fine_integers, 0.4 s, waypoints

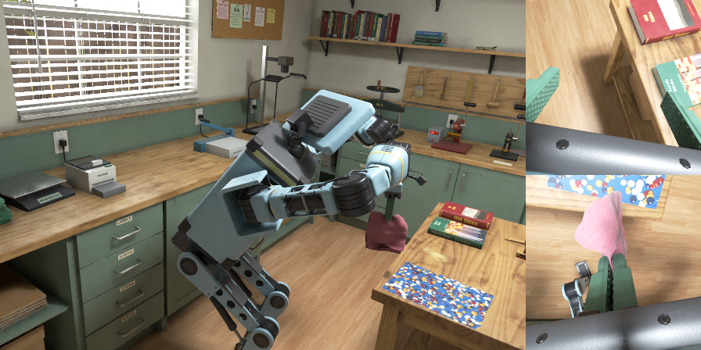R 492 -121 193, 3 -14 -99, 0 -99 14, 3. L 541 338 244, 51 47 -72, 67 -75 -1, 108. Base. Camera 354 -1389 735, -21 92 -34, 97 24 7
49236,-12071,19300,29984,17,497,300,54149,33789,24407,-25116,-9517,-10031,10823,0,0,0

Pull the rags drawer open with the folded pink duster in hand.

49231,-12069,19306,29982,46,494,0,54146,33788,24411,-25116,-9516,-10032,10823,-2,7,3
